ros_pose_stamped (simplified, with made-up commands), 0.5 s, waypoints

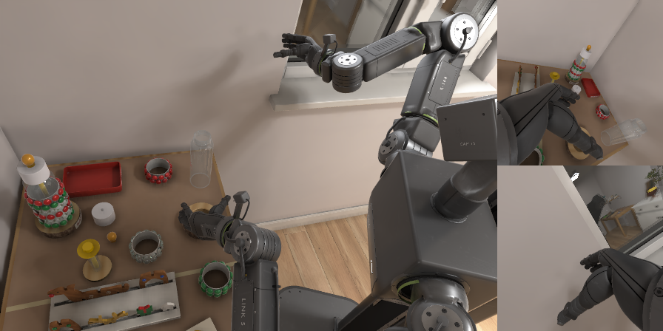R 427 -395 481, 96 -11 -25, -11 -99 0, 81, tips 13 -10 103, 18 89 104, 3 90 105, -11 90 102, -24 88 86. L 510 7 288, 17 -88 -45, -90 -32 28, 81, tips 13 10 103, 18 -89 104, 3 -89 105, -11 -90 102, -24 -88 86. Base. Camera 421 429 915, 2 -67 -74, -97 -18 14
right_pose: {position: {x: 0.4266, y: -0.3947, z: 0.4809}, orientation: {x: 0.788, y: -0.045, z: 0.613, w: 0.034}}
right_gripper: {position: 0.0806}
right_thumb: {thumb_x: 0.0125, thumb_y: -0.0103, thumb_z: 0.1033}
right_index: {index_x: 0.0178, index_y: 0.0890, index_z: 0.1043}
right_middle: {middle_x: 0.0033, middle_y: 0.0896, middle_z: 0.1053}
right_ring: {ring_x: -0.0106, ring_y: 0.0899, ring_z: 0.1022}
right_little: {little_x: -0.0236, little_y: 0.0879, little_z: 0.0858}
left_pose: {position: {x: 0.5102, y: 0.0065, z: 0.2876}, orientation: {x: 0.735, y: -0.430, z: 0.345, w: 0.394}}
left_gripper: {position: 0.0806}
left_thumb: {thumb_x: 0.0126, thumb_y: 0.0103, thumb_z: 0.1033}
left_index: {index_x: 0.0178, index_y: -0.0890, index_z: 0.1043}
left_middle: {middle_x: 0.0034, middle_y: -0.0895, middle_z: 0.1053}
left_ring: {ring_x: -0.0106, ring_y: -0.0901, ring_z: 0.1021}
left_little: {little_x: -0.0236, little_y: -0.0879, little_z: 0.0857}
base: {forward: 0.0000, left: 0.0000, turn_left: 0.000}

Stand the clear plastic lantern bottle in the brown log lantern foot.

right_pose: {position: {x: 0.4268, y: -0.3946, z: 0.4809}, orientation: {x: 0.788, y: -0.045, z: 0.613, w: 0.034}}
left_pose: {position: {x: 0.5102, y: 0.0067, z: 0.2876}, orientation: {x: 0.735, y: -0.430, z: 0.346, w: 0.394}}
base: {forward: 0.0057, left: -0.0045, turn_left: -0.079}
